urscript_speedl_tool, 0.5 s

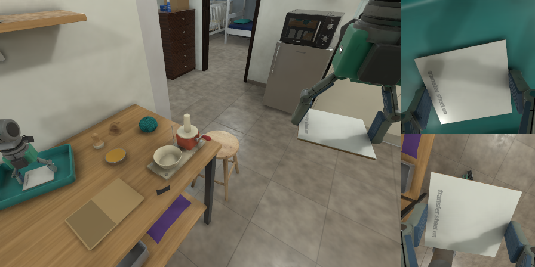R 205 174 224, 0 100 0, 91 0 -42, 89. L -620 577 435, 0 100 0, 86 0 51, 89. Base. Head 0 40. Camera 1368, 0 64 76, 100 0 0

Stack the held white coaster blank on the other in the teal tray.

speedl(in_tool([0.000, 0.000, 0.000, 0.00, 0.00, 0.00]), a=5) # right
rq_move(122) # right
speedl(in_tool([0.000, 0.000, 0.000, 0.00, 0.00, 0.00]), a=5) # left
rq_move(27) # left
set_base([0.000, 0.000, 0.000])
set_head([0.00, 0.00])
